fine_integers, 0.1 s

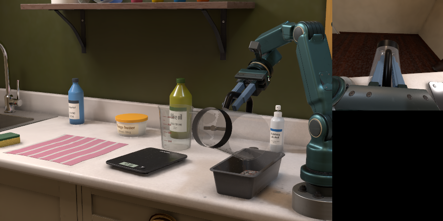R 230 35 1151, 12 88 -45, 99 -14 0, 18. Camera -284 1220 1391, 50 -84 -19, -86 -51 -1
22996,3515,115126,-16708,-14573,-10237,1751

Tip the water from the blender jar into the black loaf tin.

23005,3506,115256,-16662,-14533,-10281,0
